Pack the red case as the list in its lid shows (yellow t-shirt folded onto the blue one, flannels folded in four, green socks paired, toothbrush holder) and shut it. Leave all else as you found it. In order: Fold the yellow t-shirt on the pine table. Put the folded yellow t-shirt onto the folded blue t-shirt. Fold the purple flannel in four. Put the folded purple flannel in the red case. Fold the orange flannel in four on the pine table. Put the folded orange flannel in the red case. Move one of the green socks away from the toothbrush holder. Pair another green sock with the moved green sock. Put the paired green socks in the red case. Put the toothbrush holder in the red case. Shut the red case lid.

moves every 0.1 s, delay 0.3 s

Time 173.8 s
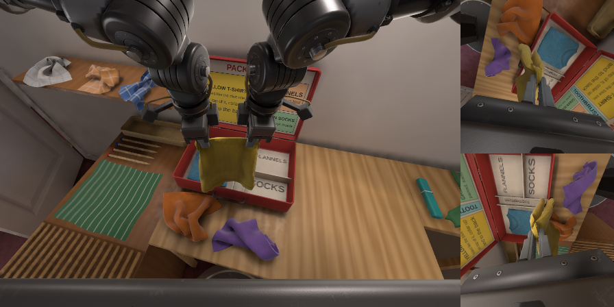C551 R513591335490599514503514401008e579507325 L485591334507599514496486599007e422503322 E500552

hold
hold
hold
hold
hold
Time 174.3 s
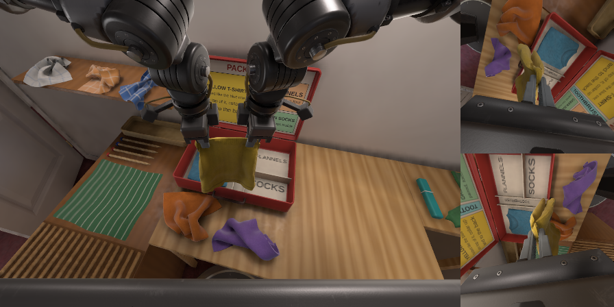C551 R513591335490599514503514401008e579507325 L485591334507599514496486599007e422503322 E500552

hold
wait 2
R496499507501502500500 L496499508501501500500
R493498514502503499500 L493498517502503499500
R491498518502503499500e485493498 L491498522502503499500
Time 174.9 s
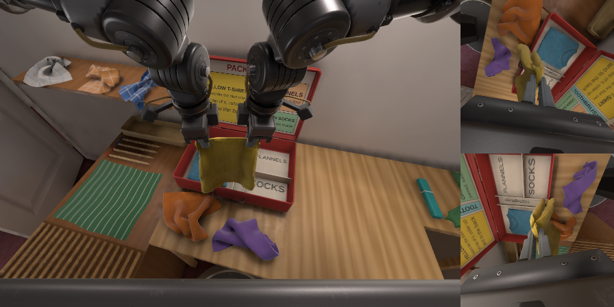C551 R513591335490599514503514401008e579507325 L485591334507599514496486599007e422503322 E500552

R491497518503503499500e485488495 L490498522502503499500
R492497518503504499500e485490496 L491498521502504499500
R493498517503504499500 L493498520502504499500
R493498518503504499500 L494498521503503499500
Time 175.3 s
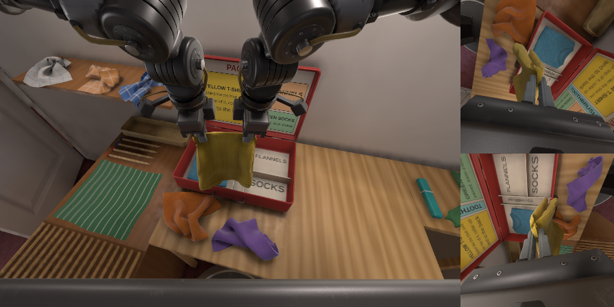C551 R510591341492598516499516401008e574505324 L482591341508598516499484599007e418504322 E500552

R494499519503504499500 L493499522503503499500
R494499519503503499500 L493499522502503499500
R494499518503503499500 L494499522502503500500
R494499518503504499500 L495499521502503500500
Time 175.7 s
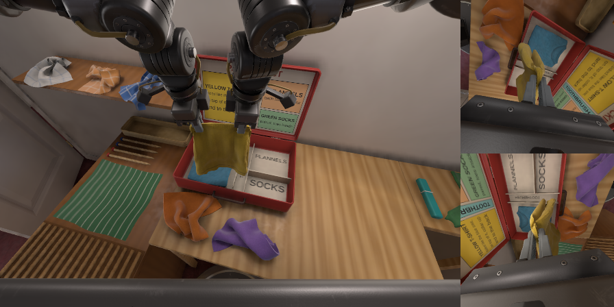C551 R507590349495598521494520402008e568504324 L479590350510598519504481598007e414506322 E500552

R496499519503504499500 L496499521503503499500
R496500519502503500500 L497500522503503499500
R496500520502503500500 L497500524503503500500e502501501
R496500522502503500500 L497500525
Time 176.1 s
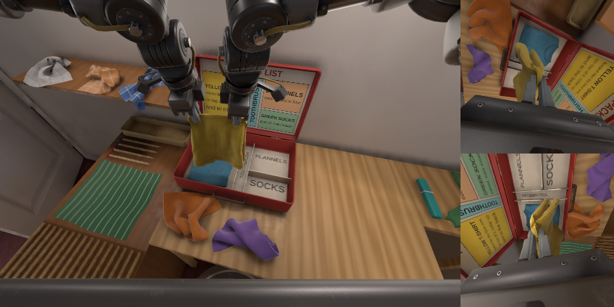C551 R505590357497597525490524404008e563505325 L477590359512597520508478597007e413508323 E500552

R497501523502502500500 L497500525502502500500
R497501523502502501500 L497501526503503500500
R497501523502502501500 L497502527
R497501524503502500500e489504500 L498502527502502500500
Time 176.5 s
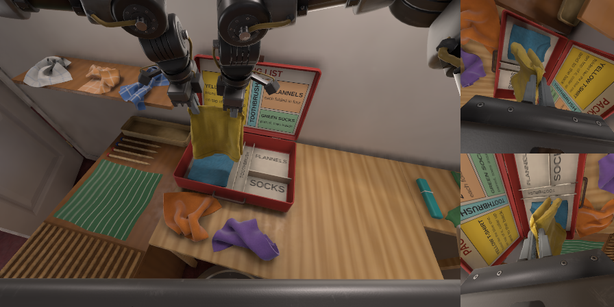C551 R503590365498596527486527405008e559507326 L475590369513596523512475596007e414510324 E500552

R498502524503503500500e487504500 L498502527503502500500
R498502524502503500500 L498501526503502500500
R498502523502503501500 L498502525503502500500
R498503522502502501500 L499503524503502501500
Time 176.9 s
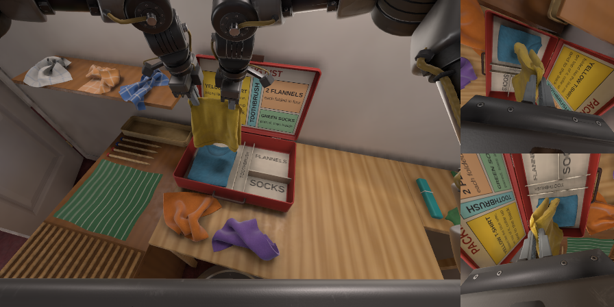C551 R502590375499595530483529406008e554509326 L474590381514596525515473595007e417512326 E500552

R499502520502502500500 L500503522502502501500
R500502518502502500500 L501502520502502500500
R500503516503503500500 L501502518503503500500
R501503514 L501503515503503500500
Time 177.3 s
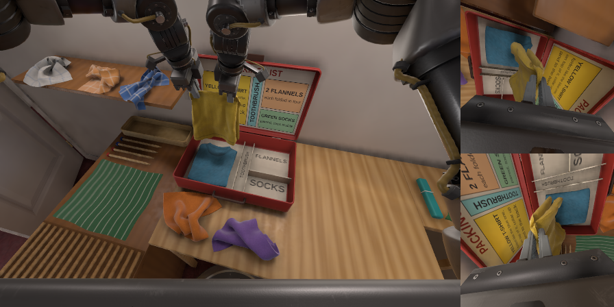C551 R501591385499595532479531407008e550513327 L474592391514595528518469593007e422515328 E500552

R501503511502502500500 L501503512502502500500
R502504509 L501504510
R502505508 L502505508
R502506508500501501500 L503507507
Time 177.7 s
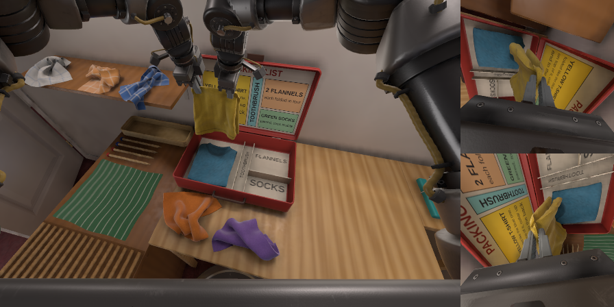C551 R501593392500594534477533409008e546516328 L474593398515594530522467592007e425517330 E500552

R502507507 L502507507
R502509506 L501508507500500501500
R502510506499500500500 L502510506
R502511506 L502512506
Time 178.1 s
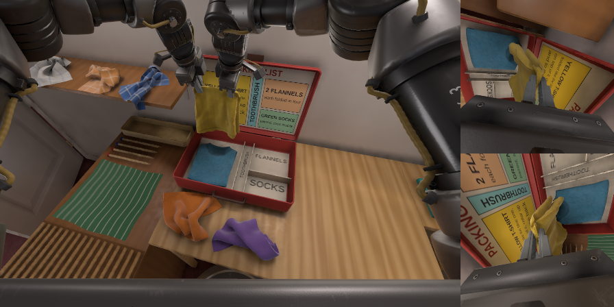C551 R502595395500594535475533409008e546519329 L475595402515594531522467592007e428520331 E500552

R501512506 L501512506499500500500e507506502
R501514505 L501513505
R501514504500500500500 L501514504
R501514503 L501515503
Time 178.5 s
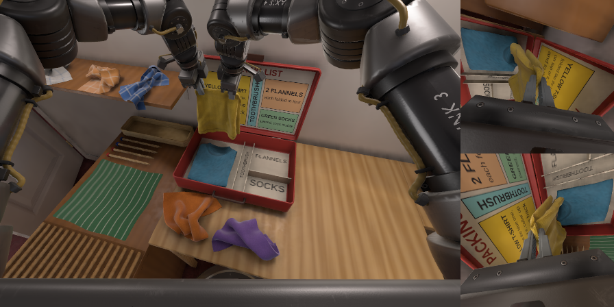C551 R502600398500594533475532409008e544523330 L475600405514594530522467592007e431523332 E500552

R501515502499500501500 L501514502500500500500
R501515502 L501515501499500500500
R501514501 L500515501
R500509500 L500509501
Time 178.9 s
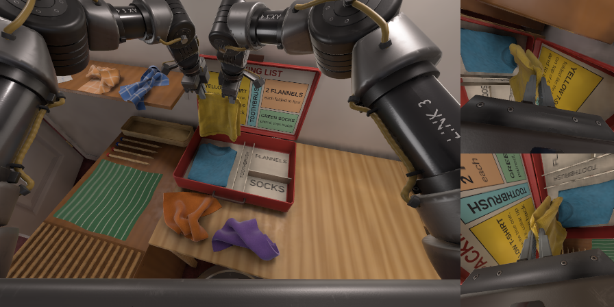C551 R503606399500594533475532409008e544528331 L475606406515595529522468592007e433527334 E500552

R500503500 L500503500
hold
hold
hold
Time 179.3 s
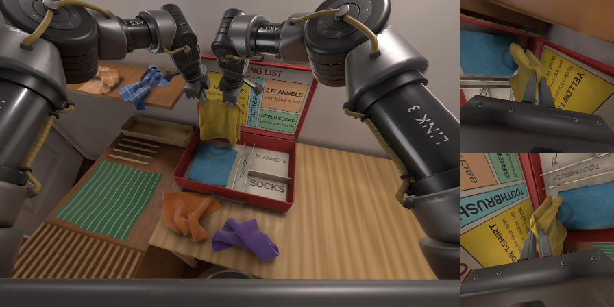C551 R503611400499595532475531408008e544530332 L476611407515595528522469592007e434530334 E500552

hold
R501500500
L500499500
hold
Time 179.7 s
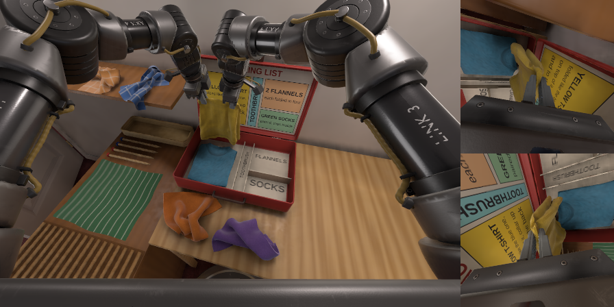C551 R503611400499595532475531408008e544530332 L476611407515595528522469592007e434530335 E500552

hold
hold
R500499500
hold
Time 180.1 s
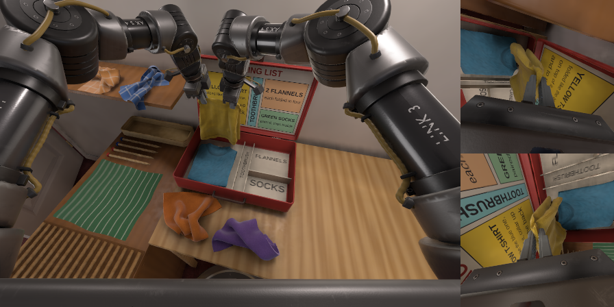C551 R503611400499595533475531408008e544530332 L476611407515595528522469592007e434530335 E500552

hold
hold
hold
hold
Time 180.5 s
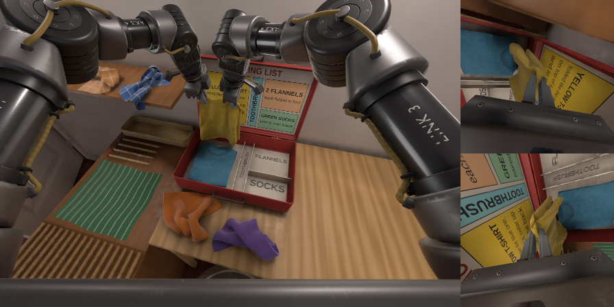C551 R503611400499595532475531408008e544530332 L476611407515595528522469592007e434530335 E500552

hold
hold
hold
R501506501 L501505501
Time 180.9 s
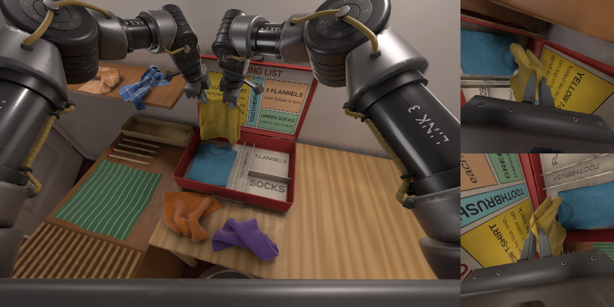C551 R503611400499595532475531408008e544530332 L476611407515595528522469592007e434530335 E500552

R501512502 L501511502
R501514503499500500500 L501514503
R501513503 L500512503
R500512502 L500511502
R500511501 L500510501
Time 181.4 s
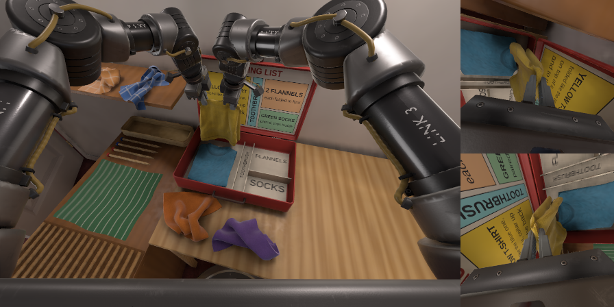C551 R503614400499595532475531408008e543533333 L476614407515595528522469592007e435533335 E500552

R500509500 L500509500500501501500
R500509500 L501508500
R500507500500500499500 L501507500500500500500
R500506500 L500506500
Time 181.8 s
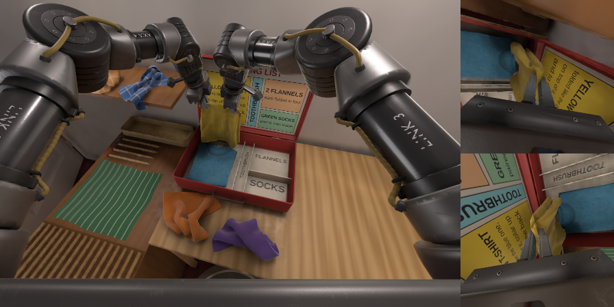C551 R504619401499595532475530408008e542537333 L476618408514595528522469592007e436536336 E500552

R499504498500500500500 L499504498500500500500
R499503497 L499503496
R499502494499500500500 L499503494499500500500
R499502492 L498502492
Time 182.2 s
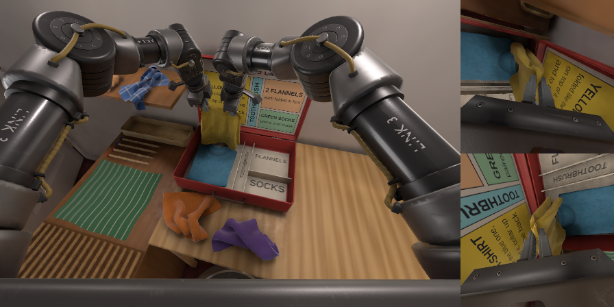C551 R503622401500595531475530408008e542539333 L476621408514595528523469592007e436538336 E500552

R497502489499500500500 L497502490499500501500
R497501488499500501500 L496501488499500501500
R497501487 L497501487
R498501487499500500500 L497501487499500500500
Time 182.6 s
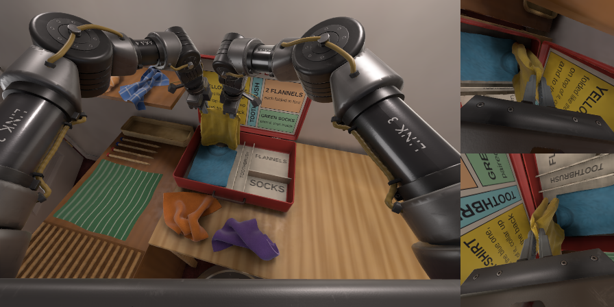C551 R503623399500595531476530408008e543538333 L475623406514595527523470593007e433537336 E500552

R497502487499500500500 L497502488498500500500
R497502489499500500500 L497503488
R497503490 L497504489
R498504490499500500500 L497504490e493496499
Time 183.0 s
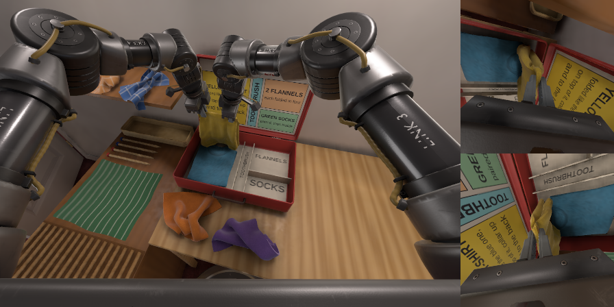C551 R501624393499596529476528407008e546537334 L474623400513596526523472593007e429536336 E500552

R498505490 L498505491499501500500
R498505490499500501500 L497505491
R498506490 L497507490
R498507491 L497507490
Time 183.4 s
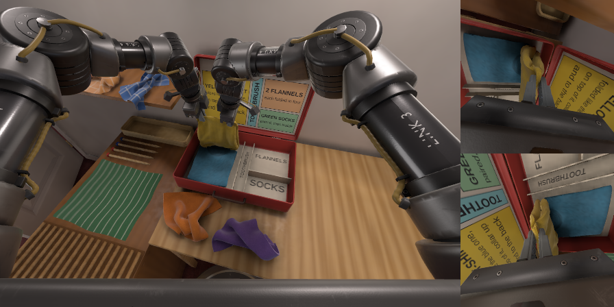C551 R501625389499596528476527407008e547537334 L473625396513596525523473593007e426535335 E500552

R497507491 L498507490499500500500
R498507490499500500500 L498507491
R498508490 L498508491
R498508491e498501500 L498508491
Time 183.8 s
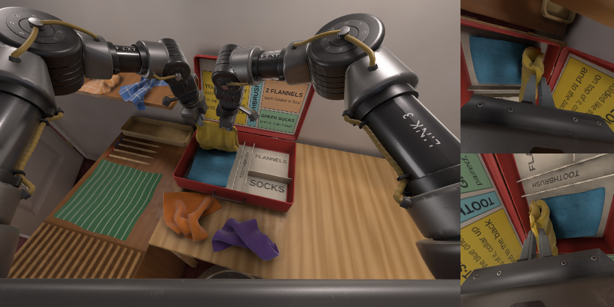C551 R500628385498596528476526407008e548538335 L472628392513596524523474594007e422536335 E500552

R499505495
L499502498
hold
hold
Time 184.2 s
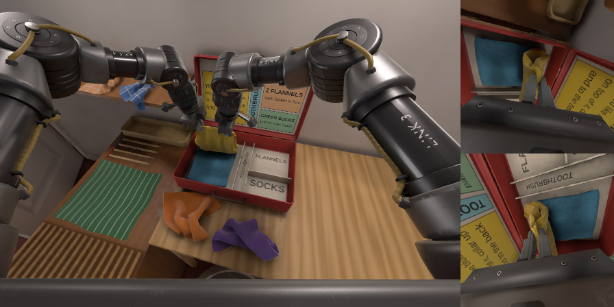C551 R498631382498596527476526406008e548539335 L471631389513596523523474594007e420538335 E500552

hold
hold
hold
L500499499500500501500
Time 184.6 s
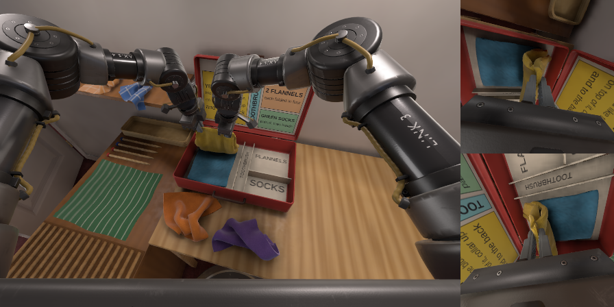C551 R499632381498596527476526406008e548539335 L471632389513596523523474594007e420538335 E500552

R500500499
R499503496 L499502496
R498507490501501500500 L498507491501500500500
R496509487 L496510487
R496509486501500499500 L496510486501500499500
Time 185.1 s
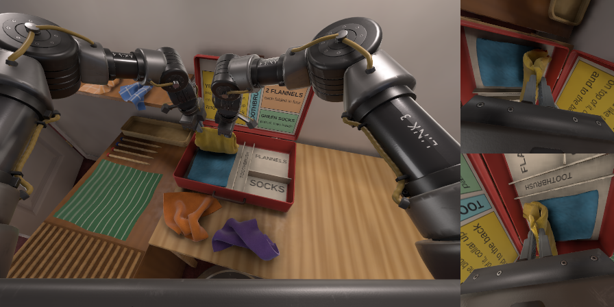C551 R498632381498596527476525406008e548539335 L471632388513596523524474594007e420538335 E500552

R496509487501500499500 L497509486
R497510487501500500500 L497509487501500500500
R497510487501500500500 L497509488501500500500
R497510487 L497510487501500500500
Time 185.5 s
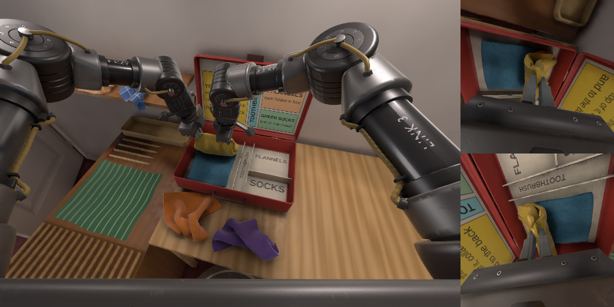C551 R497636376499596528475527407008e548541335 L470636382513596525523473593007e416540334 E500552

R496510487501501500500 L496510487501500500500
R496509488502501500500 L496510488501500500500
R497509488 L497510488501500499500
R498510488501500500500 L497510488501500499500
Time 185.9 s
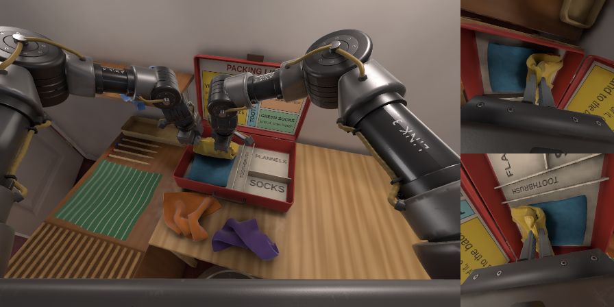C551 R496640370499595530475529408008e547544335 L468640377513596526523471593007e412542334 E500552

R498511489502500499500 L497510488502500500500e496502499
R497510489503500499500 L497510489503500500500e496503499
R497510488503500499500 L498510489503500499500
R497510489503500499500e491504498 L497510488503500499500
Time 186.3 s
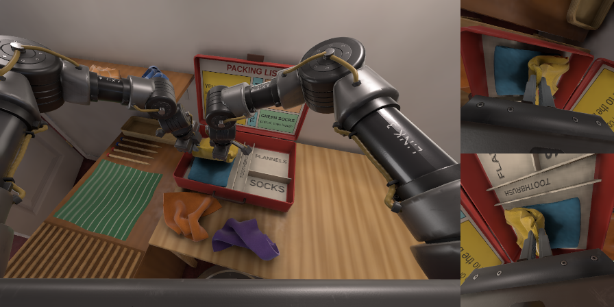C551 R494644366500595532475531408008e546547335 L467644372514595528523469592007e409544333 E500552

R497511489503500499500 L497510489503500499500
R497511489503501499500 L497510490504500499500
R498511489503501499500 L497511490504500499500
R498510490504500500500e495512500 L498511490503500499500
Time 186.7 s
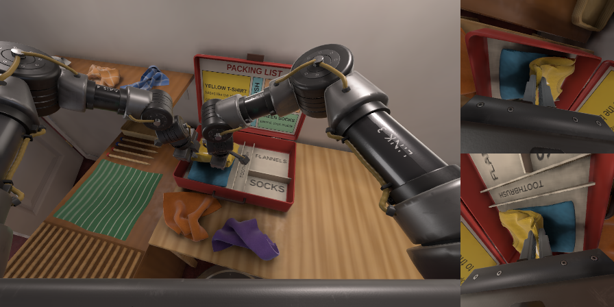C551 R493649361501593536476536410008e542549334 L466648368515593532522465591007e406547332 E500552

R498509491504500500500e497514499 L498510491503500499500
R498509492503500499500e495515498 L498509491503500499500
R498508493503500499500e495514498 L498507492503500500500
R498508493503500499500e494510498 L498507492503500500500
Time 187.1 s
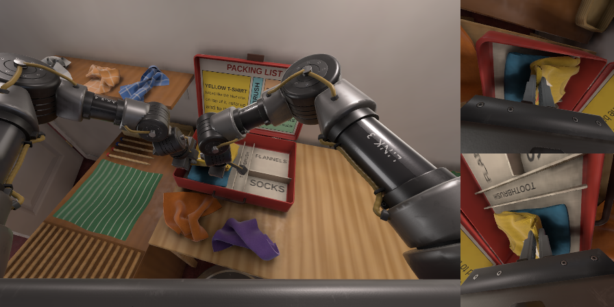C551 R492653357502591541475540412008e540554334 L465653364516591537521460589007e404551332 E500552

R498507493503500499500 L499507493503500499500
R499507494503501499500 L498507494503500499500e493514495
R499507494503501499500 L498507495503499499500e489518495
R499506494503500499500 L498507495503500499500e491515495
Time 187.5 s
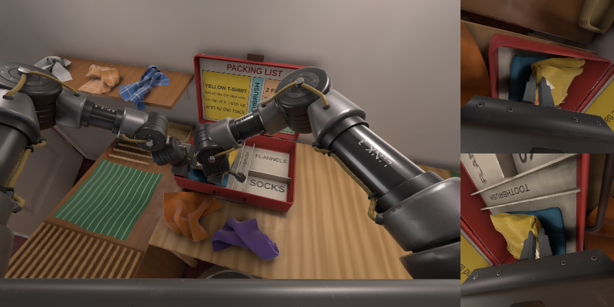C551 R491656354503589545476544414008e537558333 L464656361517590541521456587007e402555331 E500552

R499506495503500499500 L498506495503500499500e494512495
R499505496503500500500 L499505495503500499500e494510496
R500503497502500500500 L500503497
L500502499501500500500
